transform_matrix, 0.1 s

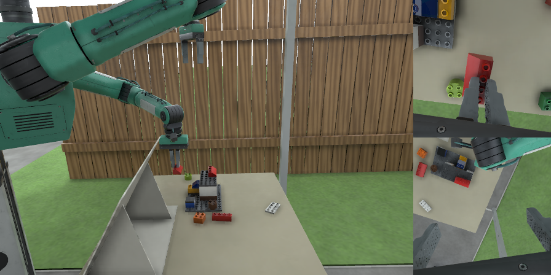R 579 6 504, 0 0 -100, 0 100 0, 110. L 494 38 95, 0 0 -100, -84 54 0, 9. Base. Camera 95 -943 521, 47 84 -29, 87 -50 -4
right matrix: -1.000 0.001 -0.003 0.579 0.001 1.000 -0.002 0.006 0.003 -0.002 -1.000 0.504; gripper: 0.110
left matrix: -0.538 -0.843 0.000 0.494 -0.843 0.538 0.003 0.038 -0.002 0.002 -1.000 0.095; gripper: 0.009
base: 0.000 0.000 0.000

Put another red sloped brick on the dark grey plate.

right matrix: -1.000 0.000 -0.002 0.579 0.000 1.000 -0.001 0.006 0.002 -0.001 -1.000 0.504
left matrix: -0.531 -0.847 -0.002 0.514 -0.847 0.531 -0.006 -0.020 0.006 -0.001 -1.000 0.115; gripper: 0.000
